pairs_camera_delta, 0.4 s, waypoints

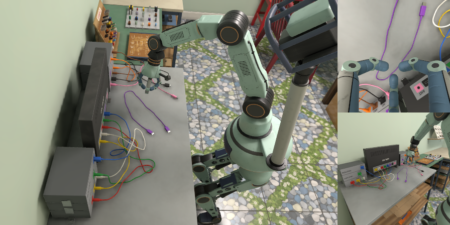R -106 -107 1468, -24 80 55, -85 9 -51, 22, tips 0 -19 133, 16 9 132, -17 10 133. Base. Camera 1123, 9 -68 -73

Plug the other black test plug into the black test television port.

position x=+15 y=-31 z=+52 rotation rx=+5.4 ry=-12.9 rz=-21.0 grip=+1 thumb thumb_x=+0 thumb_y=+1 thumb_z=+0 index index_x=+0 index_y=+0 index_z=+0 middle middle_x=+0 middle_y=+0 middle_z=+0 | base forward=+0 left=+0 turn_left=+0.0
